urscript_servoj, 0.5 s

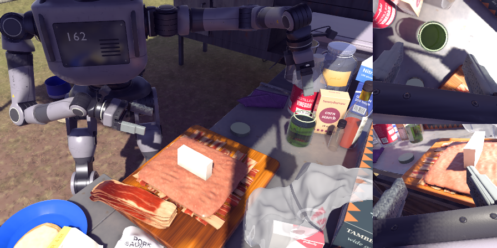R joints 18 9 -56 112 -139 38 -18, 337 151 118, 26 94 -21, 96 -27 0, 94. L joints 89 89 -73 86 -109 101 69, 362 648 231, 7 31 -95, 97 -24 0, 94. Torso joints 340. Camera 1123 178 678, -80 11 -59, 13 99 0
servoj([0.3194, 0.1618, -0.9721, 1.9627, -2.4272, 0.6558, -0.3074]) # right
rq_move(0) # right
servoj([1.5620, 1.5594, -1.2686, 1.5059, -1.9028, 1.7581, 1.1969]) # left
rq_move(0) # left
set_torso([0.340])

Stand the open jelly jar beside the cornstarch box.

servoj([1.5595, 1.5588, -1.2710, 1.5005, -1.9030, 1.7537, 1.1946]) # left
